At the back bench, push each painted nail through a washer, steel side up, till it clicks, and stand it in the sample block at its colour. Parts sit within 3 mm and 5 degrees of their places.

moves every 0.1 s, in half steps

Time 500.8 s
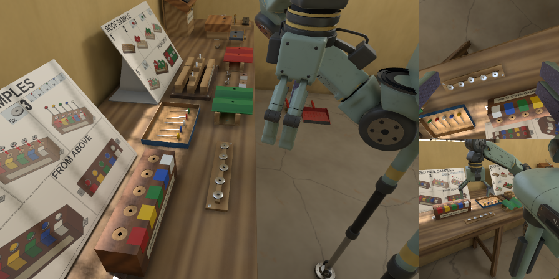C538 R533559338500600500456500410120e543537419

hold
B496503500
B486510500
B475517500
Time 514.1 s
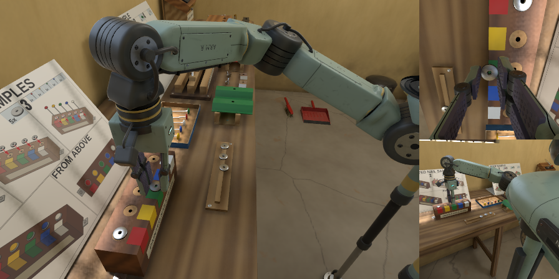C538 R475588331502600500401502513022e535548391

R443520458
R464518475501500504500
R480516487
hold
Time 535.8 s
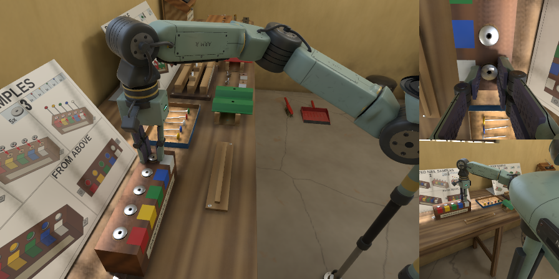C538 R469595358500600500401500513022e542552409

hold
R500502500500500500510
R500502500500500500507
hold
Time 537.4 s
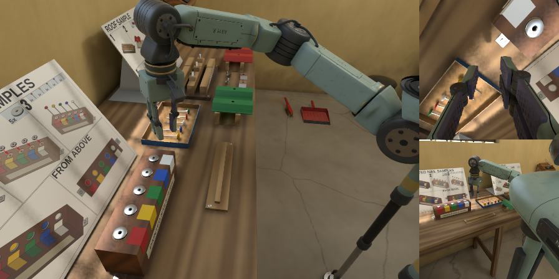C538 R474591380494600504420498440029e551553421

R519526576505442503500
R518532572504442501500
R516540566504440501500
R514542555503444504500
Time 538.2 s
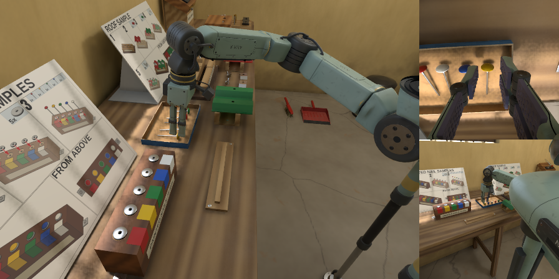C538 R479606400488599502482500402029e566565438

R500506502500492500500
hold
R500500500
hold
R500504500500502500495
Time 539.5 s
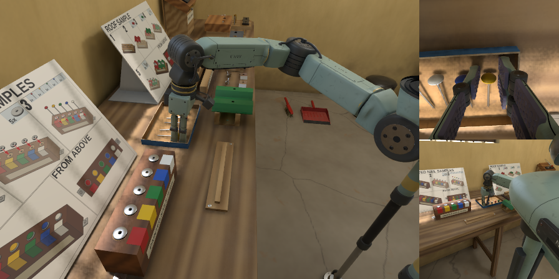C538 R479613400488599502479500402024e566569439

hold
R500500498500500500476
hold
R500500500
hold
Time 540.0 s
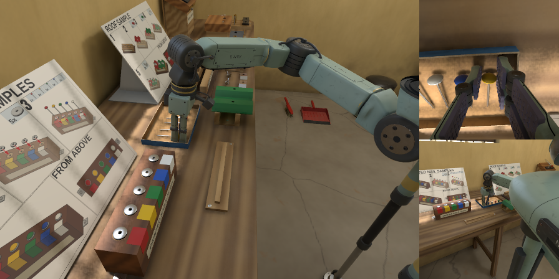C538 R479613400488599502479500402020e566569439

hold
hold
R500494500500502500500
R500482500
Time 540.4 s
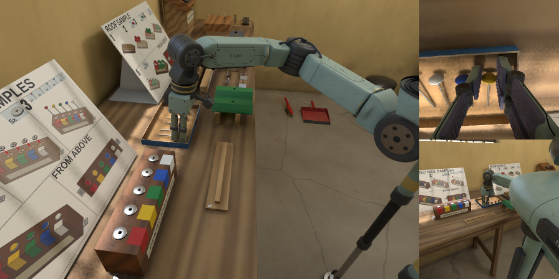C538 R479612400488599502478500402019e566569439

R499462496493506497500
R499440490485514494500
R497428480475526492500
R495426468466534487500
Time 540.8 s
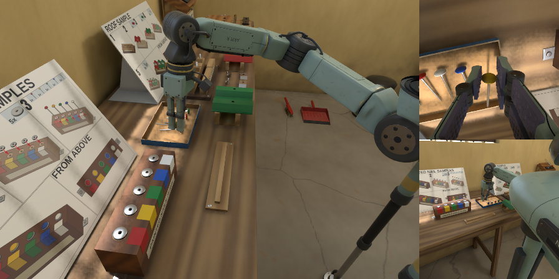C538 R479599397493599489464487408019e564565437

R493428454461540483500
R491434441459540484500
R488442429459542484500
R486448419459542484500
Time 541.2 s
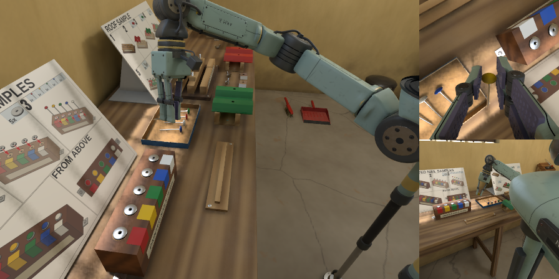C538 R477585383497592461435469430019e559563433

R485454409457542484500
R484462403458542486500
R481468398457542484500
R481474400457542484500
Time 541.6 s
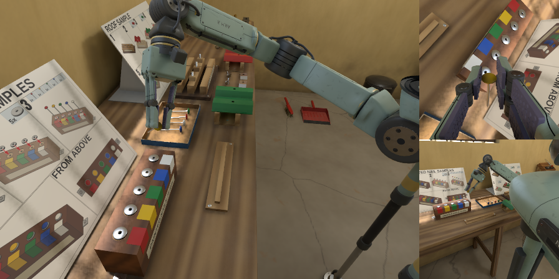C538 R474577365492579439416461461019e555567431

R481478400457544484500
R482484404458542486500
R482490406458542486500
R483496413458544486500
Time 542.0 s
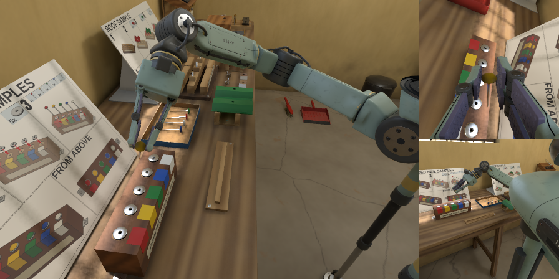C538 R469573343478559422406467502019e555574432

R485500423458544486500
R486504433458544486500e521518519
R488508447458542486500e525502521
R491510463462540485500e529484522
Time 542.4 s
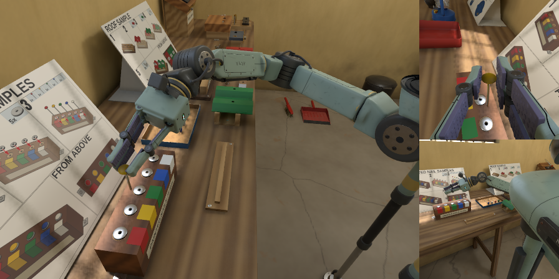C538 R466574327455534418411487544019e559578435

R494512475468534488500e527466516
R500508486477524493500
R501506496485514496500
R500504500
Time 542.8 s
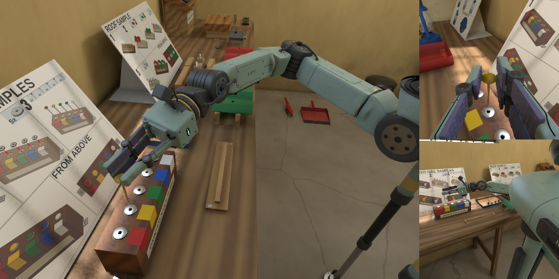C538 R466575325443524421419500558019e563570438

hold
hold
hold
R502504500502500502500
R502510500503500504500
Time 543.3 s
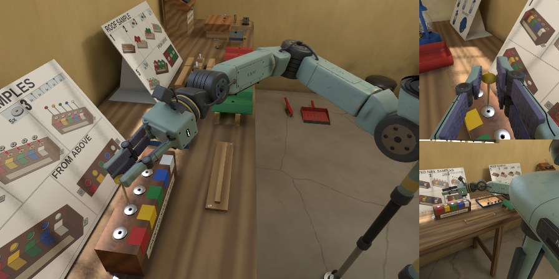C538 R466576325443524421419499558019e563570438

R500514500503500504500
R500518500
R502528500
R502534500
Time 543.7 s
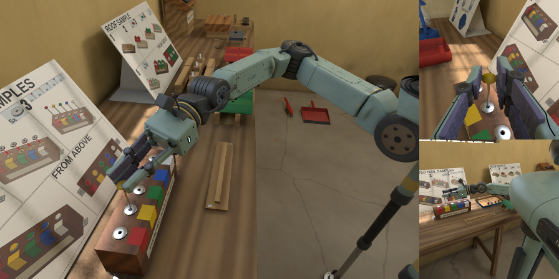C538 R466580325443524422419497558019e564571438

R500542500
R500548500
R500542500
R500530500
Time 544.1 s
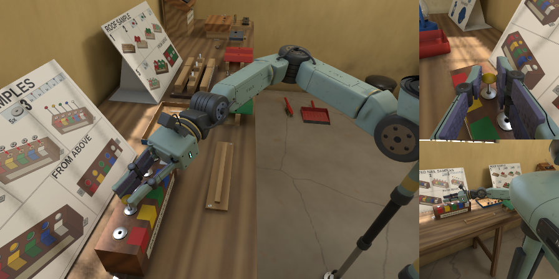C538 R466589325443524421419497558019e563575438

R500516500
hold
hold
hold
R500500500500500502510
